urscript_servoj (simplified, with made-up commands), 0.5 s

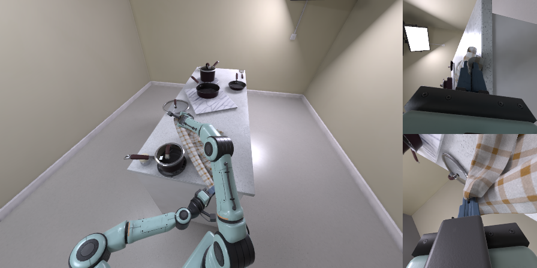R joints 27 34 9 66 -68 15 168, 623 -526 1047, 76 -40 -52, -19 62 -76, 3. L joints -3 84 56 121 -2 -27 1, 158 -344 935, -7 -97 -23, 4 23 -97, 6. Torso joints 332. Camera 11 -61 1623, 48 -54 -69, -75 -67 0
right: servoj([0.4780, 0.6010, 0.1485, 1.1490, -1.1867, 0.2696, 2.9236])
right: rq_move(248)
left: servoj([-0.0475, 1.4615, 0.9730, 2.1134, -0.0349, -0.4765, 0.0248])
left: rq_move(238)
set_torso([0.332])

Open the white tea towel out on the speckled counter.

right: servoj([0.7740, 0.2597, 0.4894, 1.4482, -0.6753, 0.5288, 2.4790])
right: rq_move(240)
left: servoj([0.0167, 1.6158, 0.9852, 2.1003, -0.1350, -0.5245, -0.0137])
left: rq_move(255)
